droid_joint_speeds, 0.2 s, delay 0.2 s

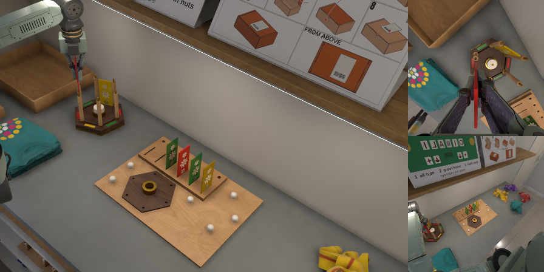R joints -71 113 83 81 68 100 -65, 716 251 206, 0 0 -100, 79 -62 0, 3. Torso joints 610. Base. Camera -28 -775 1025, 63 41 -66, 61 -79 9

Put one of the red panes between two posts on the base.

[-0.05, -0.21, 0.18, 0.24, 0.18, -0.26, -0.10, 1.00, 0.000, 0.000, 0.000, 0.00]
